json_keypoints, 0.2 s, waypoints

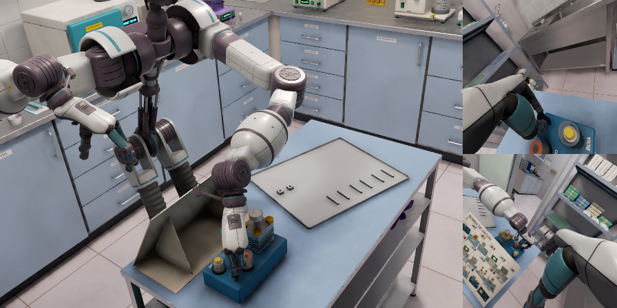R 447 -499 465, -1 1 -100, 94 35 0, 119, tips 21 -14 152, 30 130 154, 6 130 155. L 703 -346 124, 0 0 -100, -75 66 0, 7, tips 23 -37 153, 24 -74 155, 9 -56 78. Base. Camera 1390 -997 1075, -60 60 -53, 74 67 -8
{"right": {"points": [447.9, -499.8, 584.8, 382.1, -523.1, 464.9, 512.3, -474.5, 464.6], "thumb": [21.3, -13.6, 151.9], "index": [29.9, 129.6, 153.6], "middle": [5.8, 130.3, 154.5]}, "left": {"points": [703.1, -345.9, 244.0, 692.6, -336.7, 124.0, 713.2, -354.7, 123.9], "thumb": [22.8, -37.2, 153.1], "index": [24.0, -73.8, 155.1], "middle": [9.1, -56.0, 78.2]}, "base": [0.0, 0.0, 0.000]}

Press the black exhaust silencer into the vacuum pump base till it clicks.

{"right": {"points": [448.5, -499.6, 584.7, 381.9, -522.6, 465.3, 512.5, -475.1, 464.1], "thumb": [21.2, -13.5, 151.9], "index": [30.0, 129.5, 153.6], "middle": [5.7, 130.2, 154.5]}, "left": {"points": [702.2, -343.5, 237.1, 696.7, -337.4, 117.0, 711.8, -350.5, 117.3], "thumb": [23.8, -51.2, 149.1], "index": [26.1, -60.0, 150.7], "middle": [9.1, -56.1, 78.1]}, "base": [-0.1, -0.3, 0.000]}
